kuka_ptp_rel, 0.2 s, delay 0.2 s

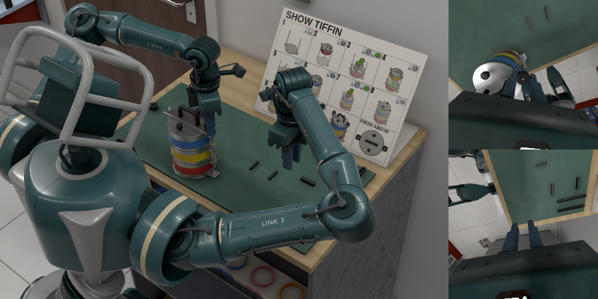R joints 119 56 -95 112 -67 102 -33, 390 -240 198, 0 0 -100, 100 -1 0, 20. L joints 119 15 -98 97 -62 87 39, 392 -1 176, 0 0 -100, -64 -77 0, 25. Torso joints 360. Base. Camera -457 -809 1177, 55 49 -68, 63 -78 -6

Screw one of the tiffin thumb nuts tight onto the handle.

L: PTP_REL {A1 -2.25, A2 0.20, A3 2.53, A4 0.34, A5 -1.98, A6 1.86, A7 -17.22}
L: GRIP(13.8)
